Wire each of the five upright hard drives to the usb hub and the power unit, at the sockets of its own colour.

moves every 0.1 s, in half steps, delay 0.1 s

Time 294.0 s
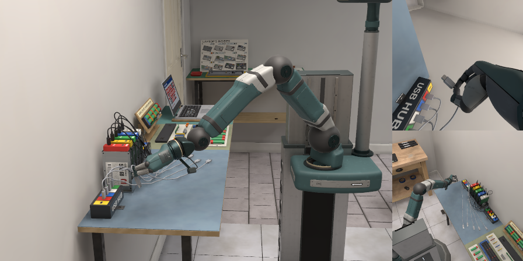C516 R445630582412543521471485406000t517538607i519553609m506545562e565560630

R439508495526496528500t502510494i502490493
R439508495523496528500t501509495i501491494
R442510496520498523500t502510494i502490493
R446512495513500513500t501512493i500489492
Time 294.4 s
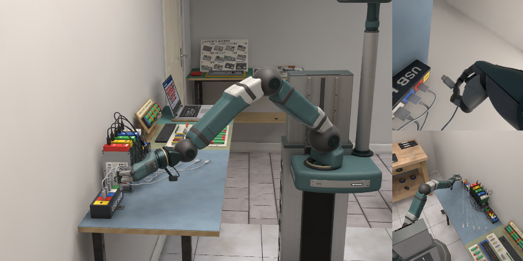C516 R431631581405519523476497403000t518538607i521552609m506546562e555570627

R452512496506502506500t502513492i498489492
R462510497t503514492i502487491
R472508497
R483506497t502509495i501491494
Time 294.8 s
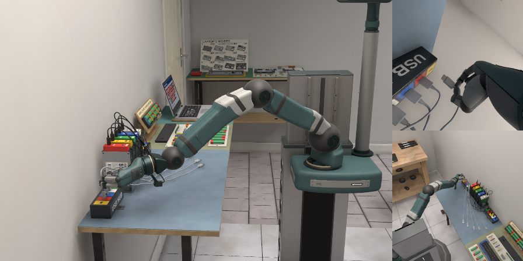C516 R421634581404512525475502403000t517538606i520552608m506546562e548579625

R491504497t502507496i502493495
R496502498
hold
hold
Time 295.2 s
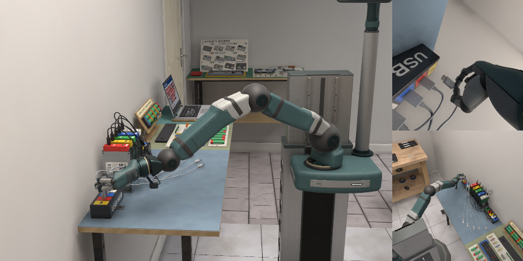C516 R418635580404512525475502403000t517538606i522552608m506546562e547582625

hold
hold
hold
R500500500501500502500
R500502500502500503500
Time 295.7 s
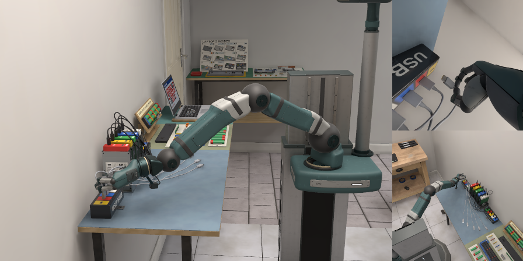C516 R418635580404512525475502403000t517538606i522552608m506546562e547582625

R499506498502500503500
R499506498505500504500
R499508496506498506500
R499510496508498509500
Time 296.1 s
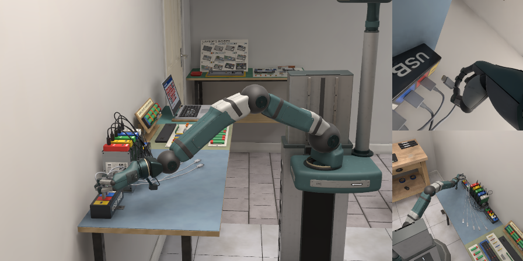C516 R418635580404509525475504403000t517538606i522552608m506546562e546583624

R499512496509498511500
R498512497511498509500
R498512497511498509500
R498512497509498511500
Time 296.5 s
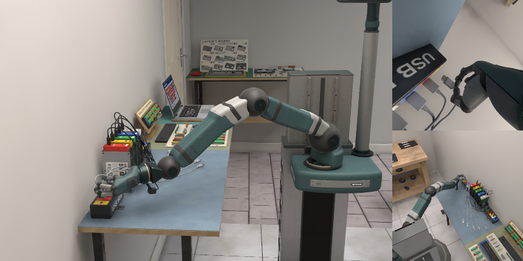C516 R417637579403501524476509403000t517538606i522552608m506546562e545585624

R499512496509498511500
R499510496507500507500
R498512497
R498508497501500502500
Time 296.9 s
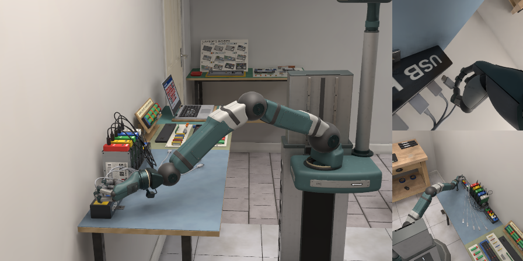C516 R417640578403492523476514404000t517538606i522552608m506546562e543589623

R499506496
R501504494
R501504494500500500500
R501502497499500498500
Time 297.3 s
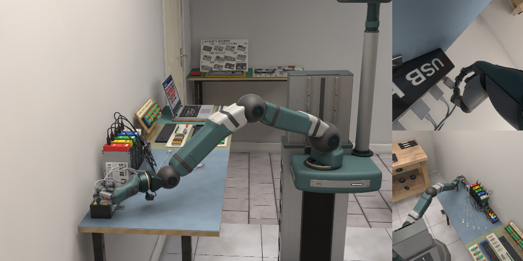C516 R417641577403491523476514404000t517538606i522552608m506546562e543590622

R503502501498500497500
R505502504497500495500
R507504507493500493500
R507504510492502491500t502508496
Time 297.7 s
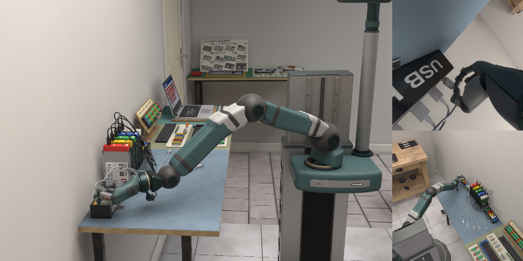C516 R417642577403494523476513404000t517538607i522552608m506546562e543589622

R507504510493502490500t502510495i499491495
R506506508494502492500t502511494i499490493
R504508507497500495500t503512493i501488492
R502512503498500497500t504514492i503487491
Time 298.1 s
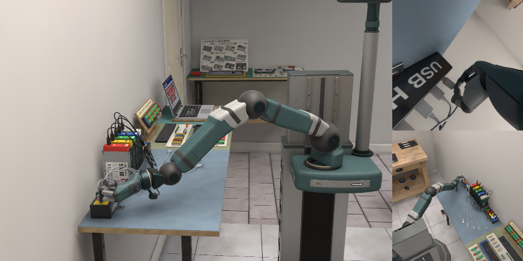C516 R419642579403501524476509403000t515538607i519552608m506546562e544587623

R499516503t504515491i503486490
R499520503
R499524503
R499526503
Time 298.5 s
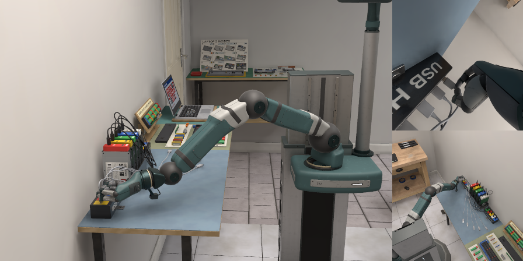C516 R419642579403502524476508403000t515539607i519552608m506546562e544587623

R501528502
R501532502
R499534503
R499538503
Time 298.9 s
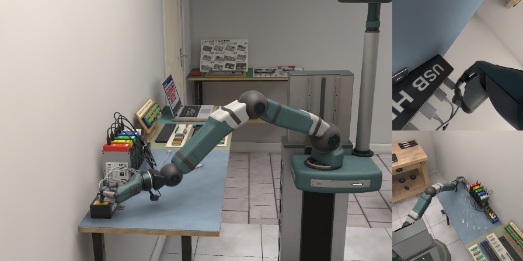C516 R419643579403501524476507403000t513539607i519553609m506546562e544588623

R498534501
R497504499500500500500
R497502499502500499500
R498504501502500499500
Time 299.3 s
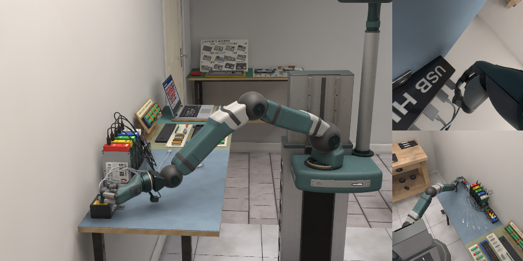C516 R419644580403502524476507403000t514538607i519552609m506546562e544588623

hold
hold
hold
R500500500500500500500
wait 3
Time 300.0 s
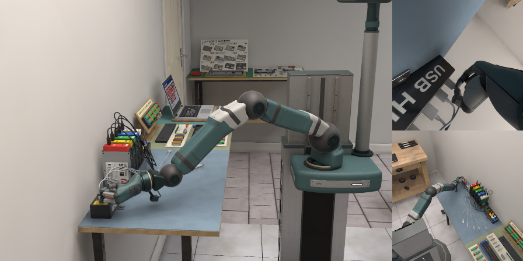C516 R419644580403502524476507403000t514538607i519552608m506546562e544587623

hold
Rt505514491i503487491m500499501
Rt504506496i501496495m500499505
Rt503497499i499506499m500499506
Rt503493501i499510500m500499506
Rt502492502i498511501
Rt501494500i499506500m500500502
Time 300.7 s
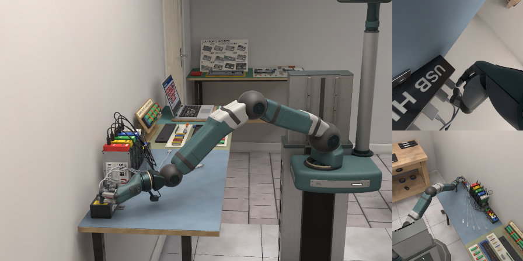C516 R419644580403502524476507403002t517534607i518559608m507544569e544588623

Rt500498499i500502500m500500502
Rm500500505
R504500499m500499504
R513502498502498499500m500500503
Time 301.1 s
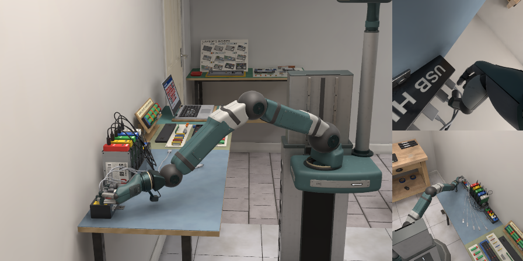C516 R419644580403502524476507403007t518531606i518563608m507543573e544588623

R523500494
R533494492502498499500
R542488491500496500500
R547482490500496500500
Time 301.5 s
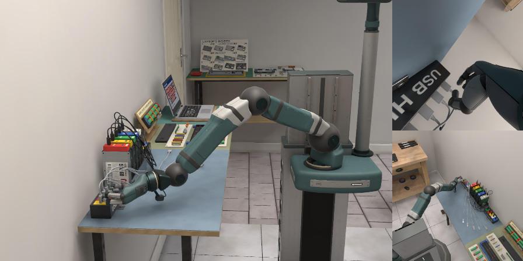C516 R425644578403503523478508403007t518531606i518563608m507543574e546584623

R557478495497496495500t500499500i500501500
R569476506494498487500
R570478532489502481500
R561484565484510477500t500499500
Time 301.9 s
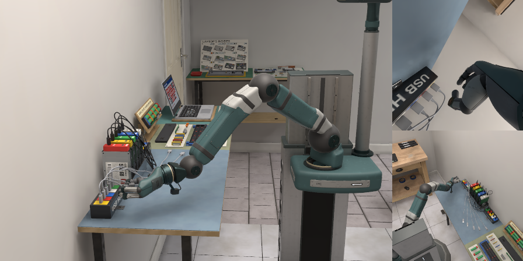C516 R438639578402509520480506402008t518530606i518564608m507544574e554573624

R549490587482514473500
R539494594483518471500
R532496594483520471500
R528496592482520473500
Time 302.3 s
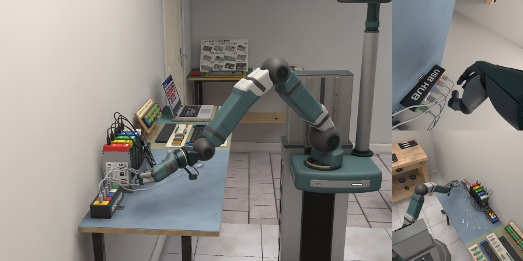C516 R449638596409531528471499404009t518530606i518564608m507544574e564560632

R529494589480522475500
R527494588480524475500
R526496586482524476500
R526496581482524476500
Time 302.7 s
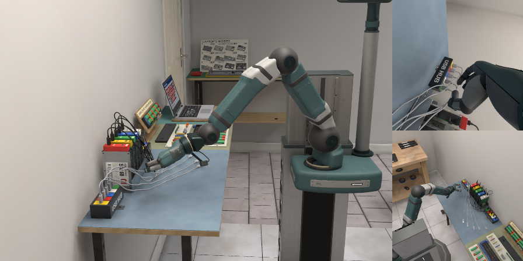C516 R456638615422551535455492411009t518530606i518564608m507544574e572553640

R526496581483524478500
R527496583484526480500
R527496583482526481500
R525496584482528481500
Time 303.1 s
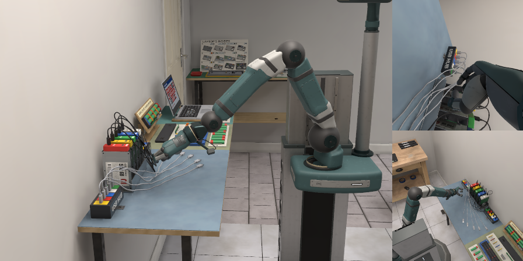C516 R463638632439568540438490422009t518530606i518564608m507544574e579549646

R525498584483528482500
R527498583484528484500
R525498573488524486500
R519498560492518491500
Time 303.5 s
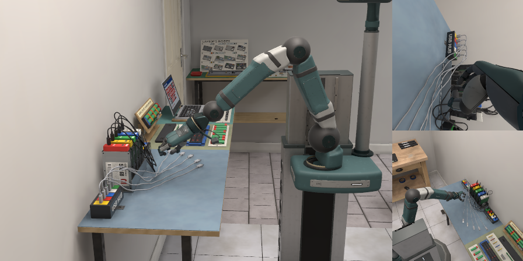C516 R469638649456580542422489438009t518530606i518564608m507544574e585546651

R511498541494512494500
R505498521
hold
R499500503500500500500
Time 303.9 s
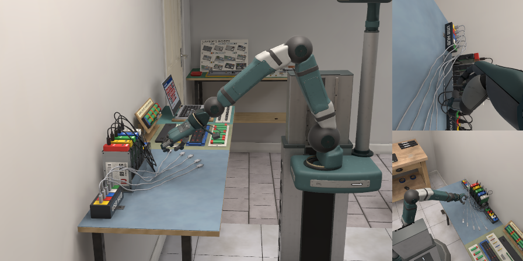C516 R472638656462583542417490445009t518530606i518564608m507544574e587546653

hold
R500500500 B502500500
B509500500
B518500500
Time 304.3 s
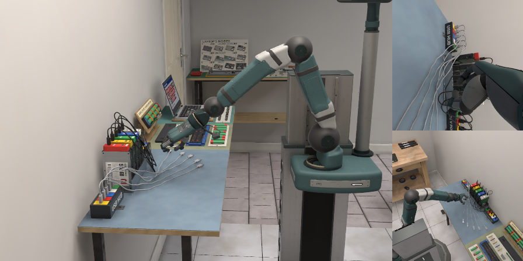C516 R472638656462583542417490445009t518530606i518564608m507544574e587546652

B528500500
B537500500
B545500500
B552500500
